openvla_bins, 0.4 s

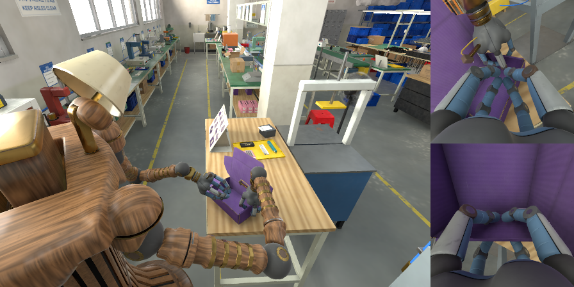R 214 390 1199, -1 83 55, 100 6 -6, 11, tips 0 -20 171, 16 -4 170, -2 10 172, -13 1 170. L 63 282 1159, 87 49 6, -3 18 -98, 12, tips 0 19 179, 18 0 179, 0 -13 179, -14 0 180. Base. Camera 1019, 0 -84 -54

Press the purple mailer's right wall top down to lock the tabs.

128 128 128 128 128 128 0 128 128 128 128 128 128 128 128 128 128 128 128 148 145 119 122 119 124 0 128 123 128 123 128 128 128 131 128 132 128 128 128 128 128
